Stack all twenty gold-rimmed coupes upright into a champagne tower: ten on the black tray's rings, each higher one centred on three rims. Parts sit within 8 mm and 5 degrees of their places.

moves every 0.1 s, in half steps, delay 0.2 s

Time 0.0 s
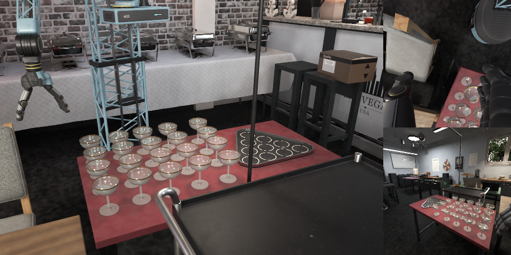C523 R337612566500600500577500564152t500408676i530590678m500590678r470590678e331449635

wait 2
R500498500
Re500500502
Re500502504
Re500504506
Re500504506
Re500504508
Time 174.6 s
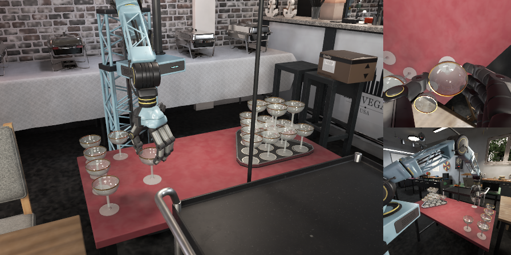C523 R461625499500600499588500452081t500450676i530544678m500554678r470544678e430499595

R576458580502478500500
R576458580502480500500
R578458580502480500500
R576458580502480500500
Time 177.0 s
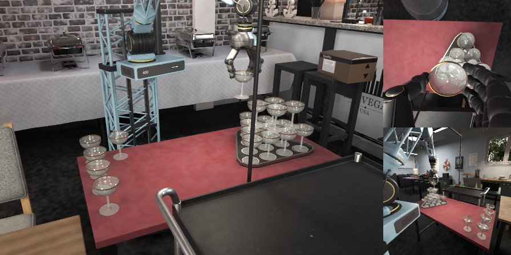C523 R554578597500600500592500540081t500450676i530544678m500554678r470544678e461457643

R559538561500480498500
R540562542500478500500
R519584521500478500500
R508590508502480498500
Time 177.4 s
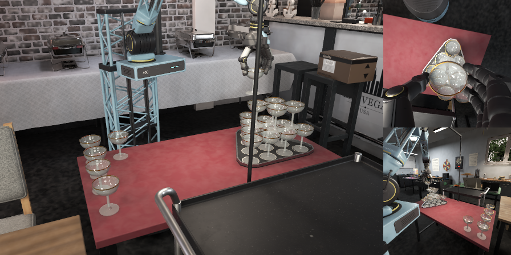C523 R569580612500600500585500553081t500450676i530544678m500554678r470544678e469460643

R498582500500486498500
R496568498500492498500
R500548502
R500532500
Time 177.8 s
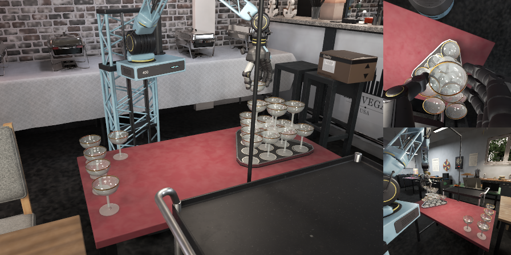C523 R571598615500600500577500564081t500450676i530544678m500554678r470544678e476468638

R500518500500500500500
R500512500
hold
hold
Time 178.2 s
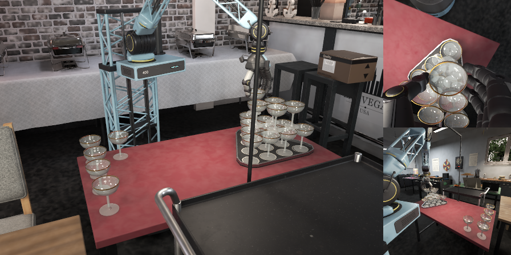C523 R571606615500600500576500565081t500450676i530544678m500554678r470544678e478471636

R498498500
hold
hold
hold
R500508498
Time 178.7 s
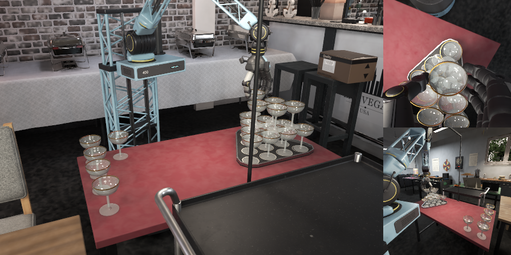C523 R571607615500600500576500565081t500450676i530544678m500554678r470544678e479471636

R502516496
R502522494
R502520494
R500516498
R500510500
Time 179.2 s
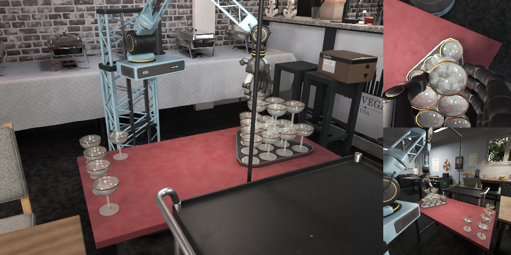C523 R572610615500600500576500565081t500450676i530544678m500554678r470544678e480473635

R500504500
hold
R500500500
hold
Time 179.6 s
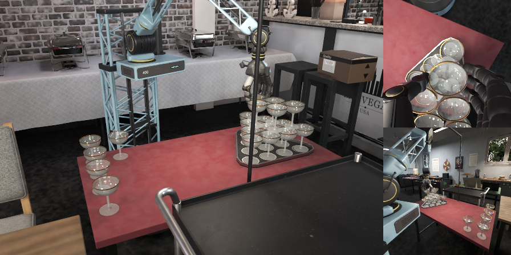C523 R572612614500600500576500565081t500450676i530544678m500554678r470544678e481474634

hold
Rt500492500i500506501m500506500r500506501
hold
Rt500492500m500506500
Rt500492500i500505500m500506500r500505500
Rt500493499m500504500r500503499
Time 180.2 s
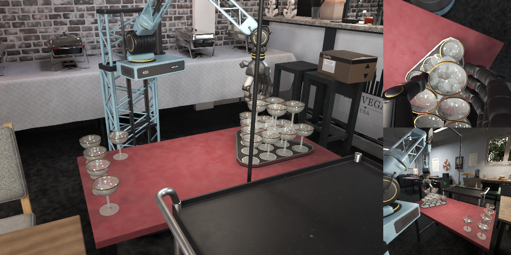C523 R572612614500600500576500565089t500445676i530548679m500558678r470548679e481474634

Rt500495500i500503499m500502500r500503499
Rt500498500i500503499r500503499
hold
hold
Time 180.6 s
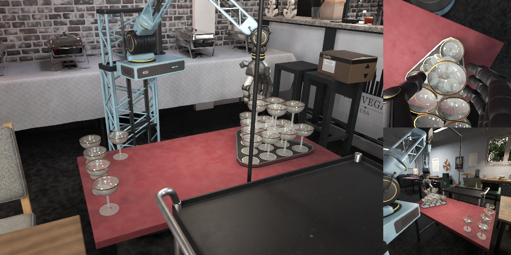C523 R572612614500600500576500565102t500437676i530552679m500563678r470552679e481474634

hold
R500490500
R498476500
R490456497500502500500
R478446495500504500500
R453456487500508500500
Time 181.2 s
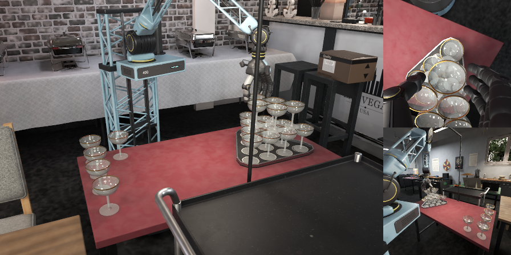C523 R572610614500600500576500565102t500437676i530554678m500563678r470554678e480473634

R425476480500512500500
R403494471500514500500
R394502468500516500500
R391510470500516502500e438472503
